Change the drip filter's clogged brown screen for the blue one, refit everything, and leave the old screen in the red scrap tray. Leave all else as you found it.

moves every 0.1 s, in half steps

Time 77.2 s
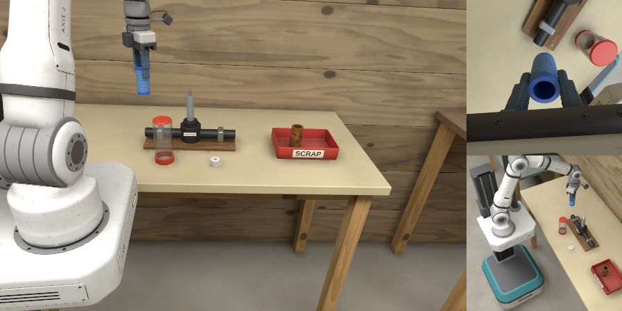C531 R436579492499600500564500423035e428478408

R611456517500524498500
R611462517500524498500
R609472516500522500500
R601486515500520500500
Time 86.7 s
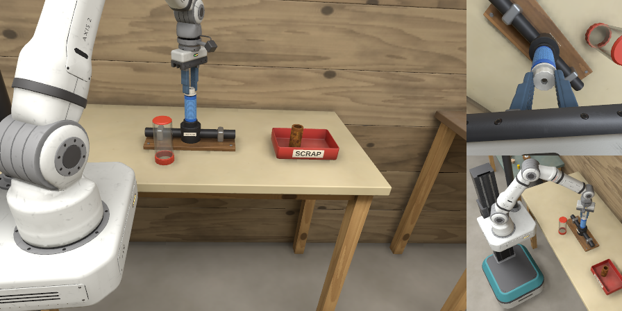C531 R471591497500600500435500424027e443487420

R500502500498616500500
R500502500498616500500
R500502500498618500500
R500502500498618502500
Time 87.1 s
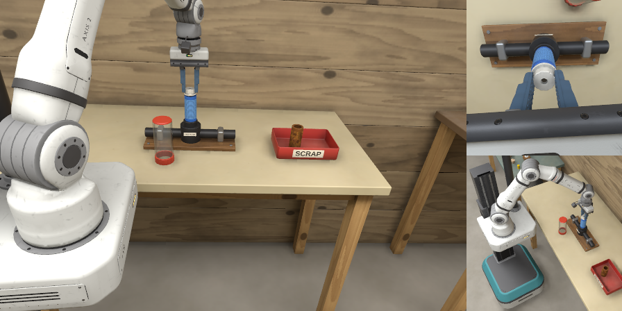C531 R471591497501600500400501500027e443486420

R500502500498618502500
R500502500500618502500
R500502500500618500500
R500502500498618502500
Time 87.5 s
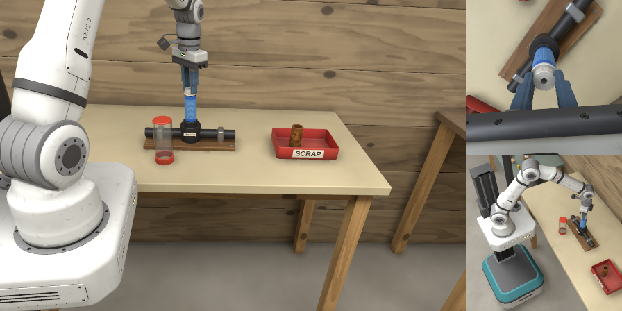C531 R471591497501600500435500576027e443486420

R500502500500616502500
R500502500500616500500
R500502500500618500500
R500502500500618500500
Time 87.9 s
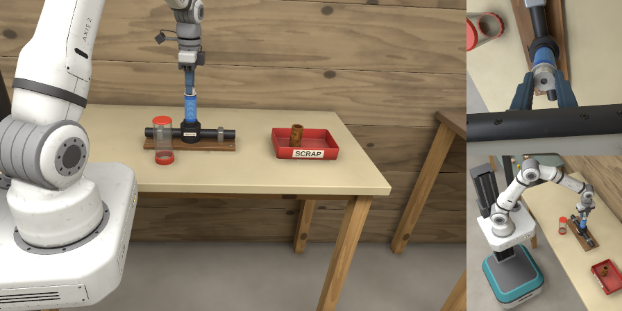C531 R470592497500600500515500599027e443487420

R500502500500618500500
R500502500500618500500
R500502500500618502500
R500502500500618502500
